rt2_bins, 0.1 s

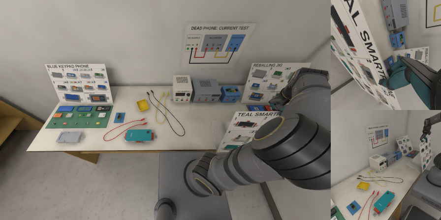R 282 -350 308, -46 -48 -75, 86 -4 -50, 0, tips 12 32 104, 16 42 105, 3 43 104. Base. Camera 11 158 736, 57 0 -82, 0 -100 0

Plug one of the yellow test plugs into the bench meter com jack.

0 128 128 128 128 128 128 255 128 128 128 128 128 128 128 128 128 128 128 128
